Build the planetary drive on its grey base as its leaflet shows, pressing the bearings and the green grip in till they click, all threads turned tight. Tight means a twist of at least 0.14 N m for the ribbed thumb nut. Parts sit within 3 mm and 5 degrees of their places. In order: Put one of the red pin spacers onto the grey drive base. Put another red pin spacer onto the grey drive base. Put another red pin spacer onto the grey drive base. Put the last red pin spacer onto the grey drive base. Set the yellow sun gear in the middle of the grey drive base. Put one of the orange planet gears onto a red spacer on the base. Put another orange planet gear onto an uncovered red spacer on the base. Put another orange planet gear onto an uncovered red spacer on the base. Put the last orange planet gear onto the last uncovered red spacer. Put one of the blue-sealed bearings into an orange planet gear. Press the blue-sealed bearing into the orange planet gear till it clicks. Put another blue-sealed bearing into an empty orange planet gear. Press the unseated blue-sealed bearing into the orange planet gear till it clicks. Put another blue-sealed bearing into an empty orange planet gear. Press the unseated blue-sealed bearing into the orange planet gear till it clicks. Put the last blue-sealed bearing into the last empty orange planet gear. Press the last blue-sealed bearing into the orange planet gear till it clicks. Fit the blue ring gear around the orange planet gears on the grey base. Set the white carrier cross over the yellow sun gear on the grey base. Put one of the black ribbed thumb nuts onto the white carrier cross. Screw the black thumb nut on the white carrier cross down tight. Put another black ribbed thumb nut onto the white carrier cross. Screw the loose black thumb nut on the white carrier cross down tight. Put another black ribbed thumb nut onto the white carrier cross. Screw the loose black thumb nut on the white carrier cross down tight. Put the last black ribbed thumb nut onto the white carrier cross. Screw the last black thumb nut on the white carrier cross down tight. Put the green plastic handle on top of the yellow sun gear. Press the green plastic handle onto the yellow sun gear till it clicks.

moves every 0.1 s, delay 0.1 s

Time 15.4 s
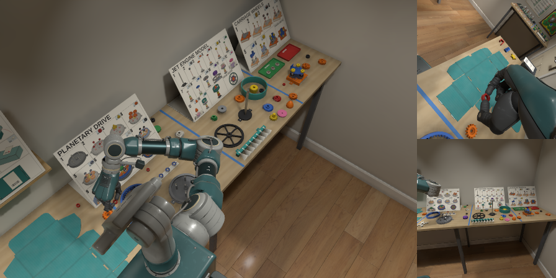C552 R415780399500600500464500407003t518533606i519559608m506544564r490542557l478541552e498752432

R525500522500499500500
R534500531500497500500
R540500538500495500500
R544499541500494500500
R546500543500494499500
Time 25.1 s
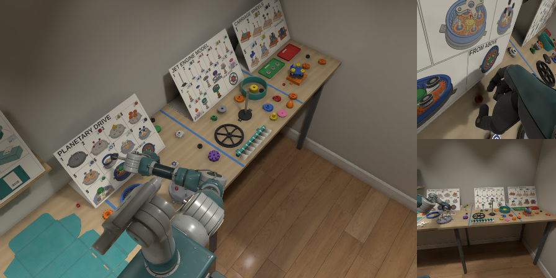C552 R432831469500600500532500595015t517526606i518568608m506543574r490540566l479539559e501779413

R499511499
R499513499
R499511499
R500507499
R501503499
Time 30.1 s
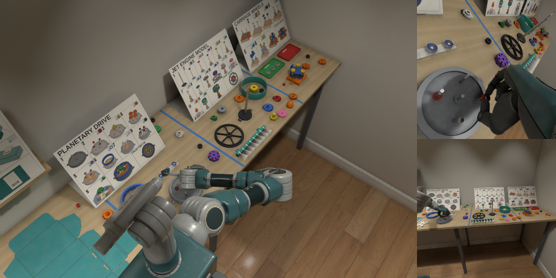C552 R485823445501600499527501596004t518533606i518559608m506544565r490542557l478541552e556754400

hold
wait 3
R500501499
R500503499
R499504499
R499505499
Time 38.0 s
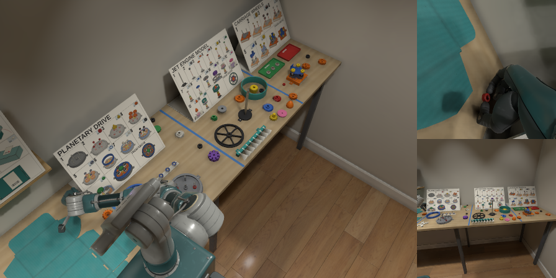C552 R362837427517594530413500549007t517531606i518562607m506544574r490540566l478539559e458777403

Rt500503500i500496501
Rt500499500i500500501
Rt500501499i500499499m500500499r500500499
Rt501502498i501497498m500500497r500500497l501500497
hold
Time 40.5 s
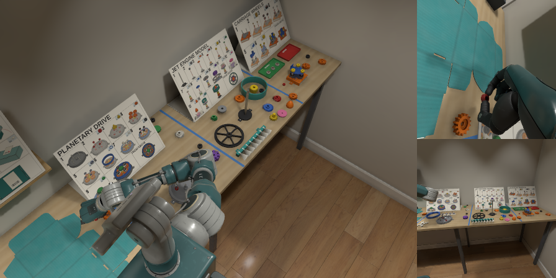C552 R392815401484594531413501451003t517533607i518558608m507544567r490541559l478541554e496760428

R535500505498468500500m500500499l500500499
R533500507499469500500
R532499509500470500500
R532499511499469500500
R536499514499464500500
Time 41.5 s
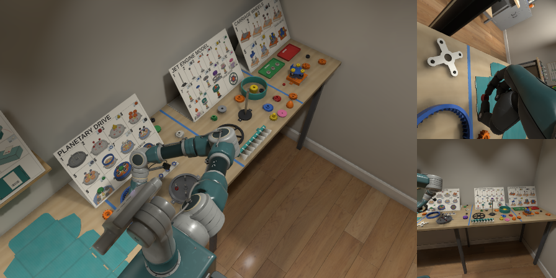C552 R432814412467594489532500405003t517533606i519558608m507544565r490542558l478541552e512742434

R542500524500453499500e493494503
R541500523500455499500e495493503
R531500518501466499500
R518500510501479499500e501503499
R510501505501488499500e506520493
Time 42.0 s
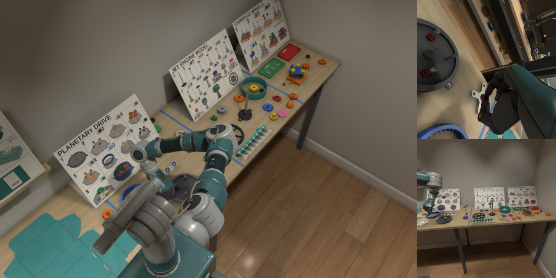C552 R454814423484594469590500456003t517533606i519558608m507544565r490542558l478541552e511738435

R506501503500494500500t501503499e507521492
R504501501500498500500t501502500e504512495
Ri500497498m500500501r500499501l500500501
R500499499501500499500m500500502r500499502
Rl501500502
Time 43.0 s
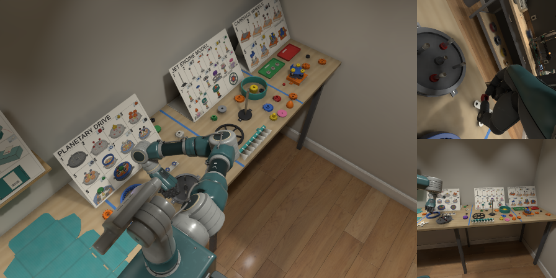C552 R457815424489594468594500466004t518533607i518558608m507544567r490541560l479541554e512745433

R500499498
B500499500
R499499497 B500498500
R499500497 B500498500
R498500497 B500497500
R498499496 B499496500
R498499496 B499496500
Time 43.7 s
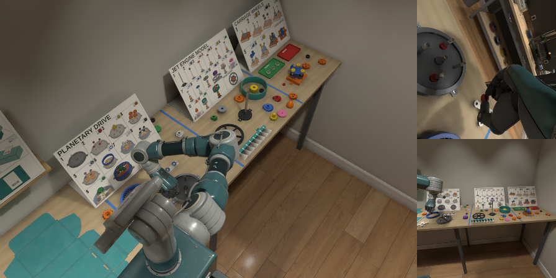C552 R457815424489594468594500466004t518533607i518558608m507544567r490541560l479541554e512745433

R498499495 B499496500
R497499494 B500495500
R496500494 B499494501
R496500495 B499493501
R496499494 B499493501
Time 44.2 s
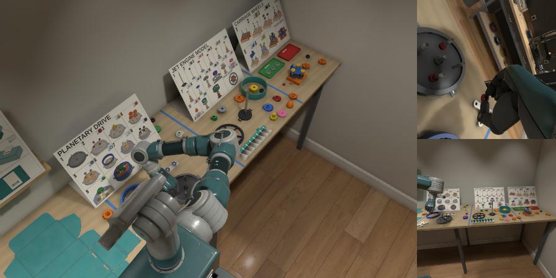C552 R457815424489594468594500466004t518533607i518558608m507544567r490541560l479541554e513746435

R496499493 B499492500
R495500492 B499492500
R494499492 B499491500
R494499492 B499491500
R494499491 B499490500
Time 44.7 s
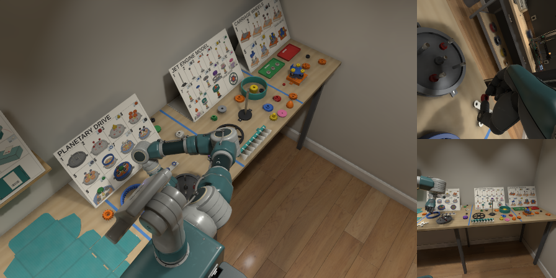C552 R457815424489594468594500466004t518533607i518558608m507544567r490541560l479541554e514747438

R494500490 B499490501
R493500490 B499489501
R493500491 B499489501
R493499490 B498488500
R493499489 B498488500
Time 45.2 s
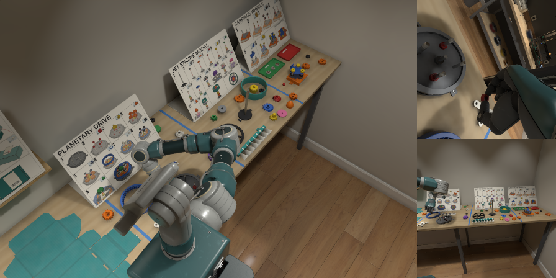C552 R457815424489594468594500467004t518533607i518558608m507544567r490541560l479541554e514749442

R492499489 B498487501
R492500489 B499487501
R491500489 B499486501
R491500489 B498486500
R491499488 B498486500
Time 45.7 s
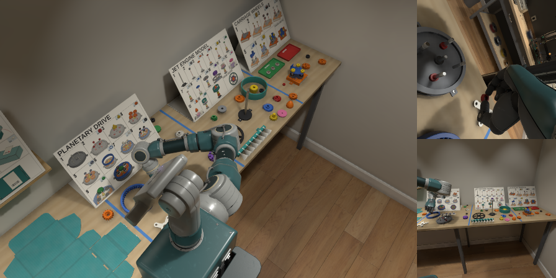C552 R457815424489594468594500467004t518533607i518558608m507544567r490541560l479541554e515752447

R492499487 B498486501
R491499487 B498485501
R490500487500501501500 B498484501
R491500487 B498484500
R491500487 B498484500
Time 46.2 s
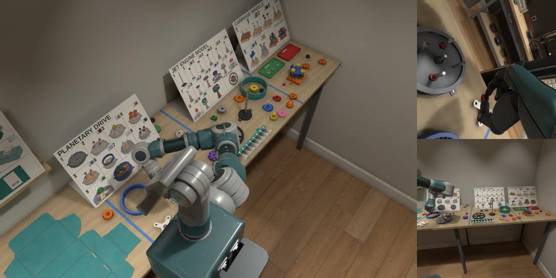C552 R457815424489594468594500467004t518533607i518558608m507544567r490541560l479541554e515755452

R490499487 B498484501
R489499487 B498484501
R489500486 B498483501
R490500486 B498483501
R490499486500500500500 B498483501
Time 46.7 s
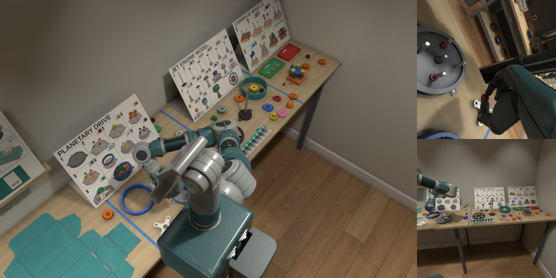C552 R457815424488594468594500467004t518533607i518558608m507544567r490541560l479541554e515758457

R490499486 B498483501
R489499485 B498483501
R489499486 B497482501
R489500486e487502497 B497482500
R489500485 B498482500
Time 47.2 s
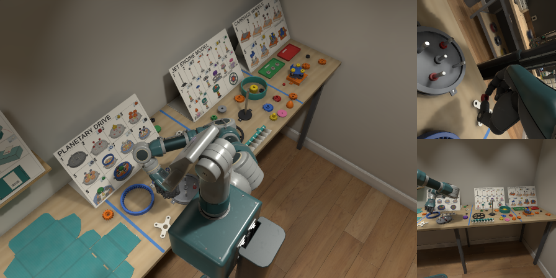C552 R457815424489594468594500467004t518533607i518558608m507544567r490541560l479541554e514761462

R489499486 B498483501
R488499486 B498483501
R489500485 B498482501
R490500485 B498482501
R490499486 B498482501
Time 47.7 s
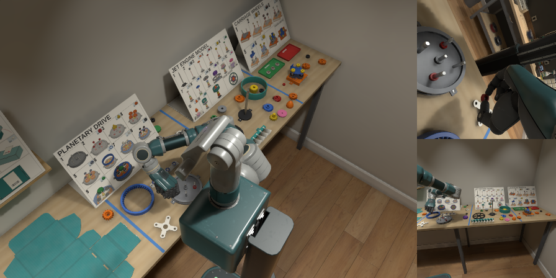C552 R457815424489594468594500467004t518533607i518558608m507544567r490541560l479541554e513763467

R489499486 B498482501
R489500485 B498482501
R489500486500501500500 B497483501
R490499486 B497483500
R490499486 B498483501
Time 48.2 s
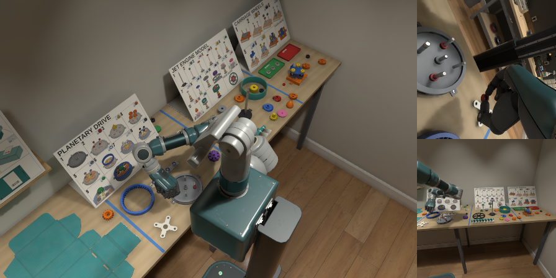C552 R457815424489594468594500467004t518533607i518558608m507544567r490541560l479541554e512765470

R490500486 B498483501
R489500486 B498484501
R490500486 B498484500
R491500486 B498484501
R490500487 B498484501
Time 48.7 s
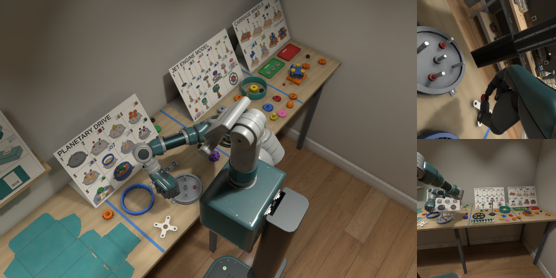C552 R457815424489594467594500467004t518533607i518558608m507544567r490541560l479541554e511766473

R490499488 B498484501
R491499488 B498484500
R491499488 B498485501
R491500487 B498485501
R491500487 B499486501
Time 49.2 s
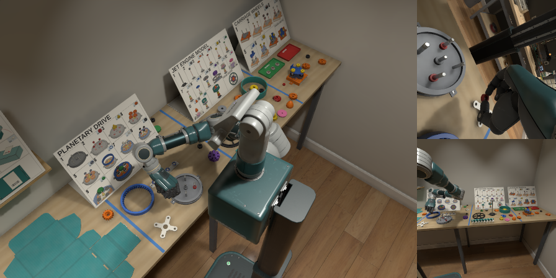C552 R457815424489594468594500467004t518533607i518558608m507544567r490541560l479541554e511767475

R492500488 B499486500
R492500489 B498487500
R492499489 B498487501
R493499489 B498487501
R492500489 B499487501
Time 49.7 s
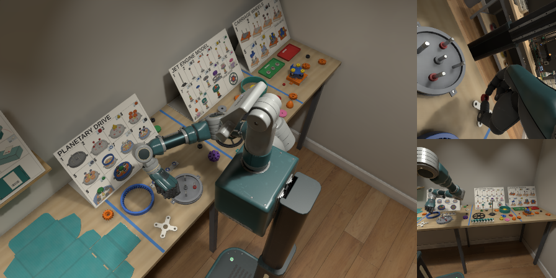C552 R457815424489594467595500467004t518533607i518558608m507544567r490541560l479541554e510768476

R493500491e491497495 B499488500
R493500491 B499489500
R493500491 B498489500
R494499490 B498490501
R495499491 B499490501
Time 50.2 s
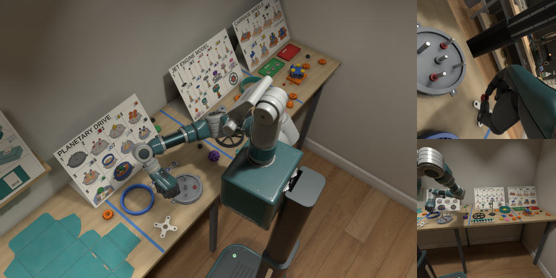C552 R457815424489594467595500467004t518533607i518558608m507544567r490541560l479541554e509767478

R495500492501501500500 B499491501
R495500493 B499491500
R495500493 B499492500
R496500493 B499492500
R496499493 B499493501
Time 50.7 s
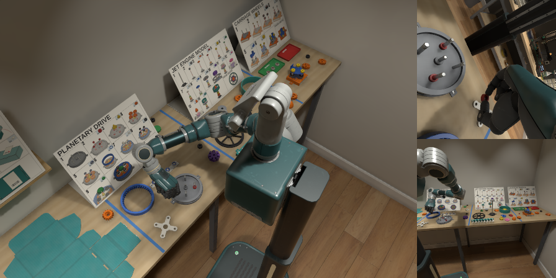C552 R457815424489594468594500467004t518533607i518558608m507544567r490541560l479541554e509767479

R496499493 B499494500
R497500494 B499494500
R497500495 B500495500
R498500496 B500495501
R498500496 B500496500
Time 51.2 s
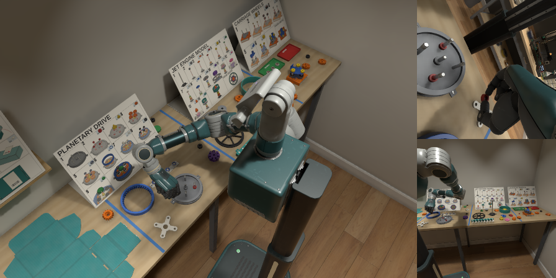C552 R457815424489594468594500467004t518533607i518558608m507544567r490541560l479541554e509767479

R498499496 B499497500
R499499496 B499498500
R499500497 B500498500
R499500498
B500499500
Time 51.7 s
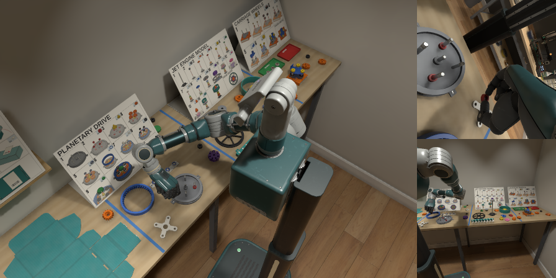C552 R457815424489594468594500467004t518533607i518558608m507544567r490541560l479541554e509767479

hold
hold
hold
hold
R506500502500498501500e502496507
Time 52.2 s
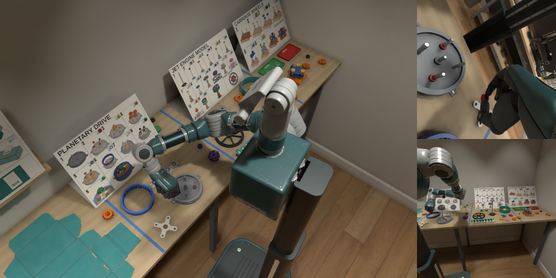C552 R457814424489594468594500467004t518533607i518558608m507544567r490541560l479541554e509767479

R513501505500495501500e504491515
R523501511500490503500e508486524
R531503515499484505500e514487526
R534507517499483505500
R531512515499485504500
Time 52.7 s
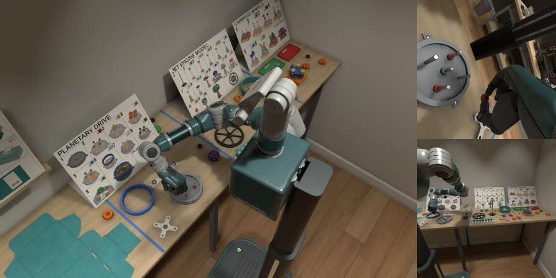C552 R464815427489594467597504478004t518533607i518558608m507544567r490541560l479541554e513762488

R520514509500491502500
R509513503
R502508500500499500500
R500503499
hold
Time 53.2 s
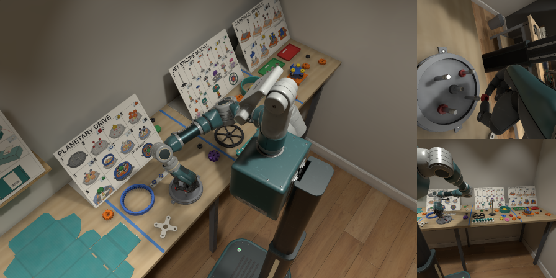C552 R475821433490593464600509496004t518533607i518558608m507544567r490541560l479541554e520764492

hold
R500503498
R500505498
R500504498
hold
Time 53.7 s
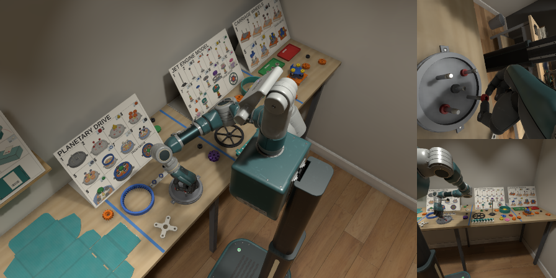C552 R475823433490593464600509496004t518533607i518558608m507544567r490541560l479541554e520764492

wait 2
R500501498
R500503498
R500505498
R500506499
R500510499
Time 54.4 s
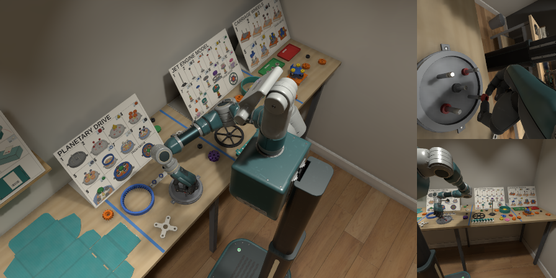C552 R475824433490593464600509496004t518533607i518558607m507544567r490541560l479541554e520765491

R500514499
R500515499
R500515499
R500513498
R500513499
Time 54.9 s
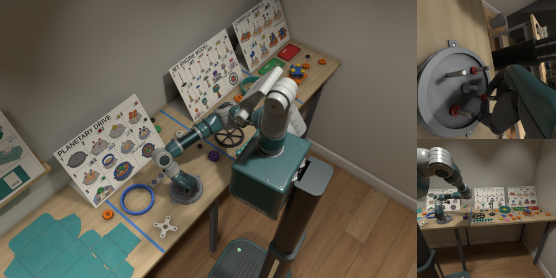C552 R475831433491593463600508496004t518533607i518558607m507545565r490541560l479541554e520767490

hold
Ri500498500m500498506
Rt500503498
Rt500504498i500497499m500499505r500500499l500500499
hold
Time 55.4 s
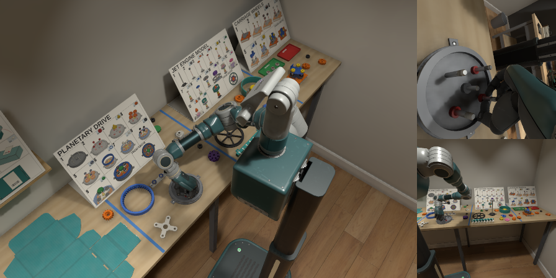C552 R475832433490593464599510496003t518533607i518557608m506545561r490541560l479541554e520767489

R498504500m500499504r500501498l500500498
R498499500
R498492500
R499486500
R500482500
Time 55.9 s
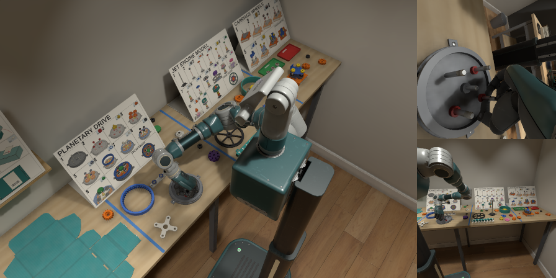C552 R475830433490593464600509496003t517534606i518558608m506545564r490542558l479541552e520767490

R500482499i501495497r500500499
R500484499
R500486499t500501499i501496497
R500492500i501497498m500500501r500500501l500500501
R501497499t500501500i500499500m500500502r500500502
